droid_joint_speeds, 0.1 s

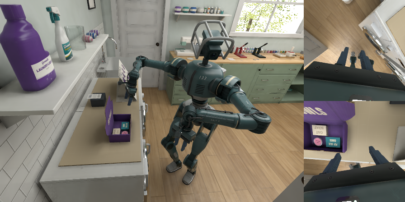R joints 92 66 -90 114 77 -85 67, 461 -317 1018, 25 -10 -96, -33 -94 1, 86. L joints 95 49 -92 101 89 -87 52, 493 226 1031, 11 -1 -99, 0 -100 1, 36. Torso joints 435. Base. Camera 978 530 1671, -56 -62 -55, -76 65 4

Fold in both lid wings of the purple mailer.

[0.00, -0.01, 0.00, -0.01, 0.00, 0.00, 0.00, 0.22, 0.00, -0.01, 0.00, -0.02, 0.00, 0.00, -0.01, 0.68, 0.000, 0.129, 0.145, -0.62]
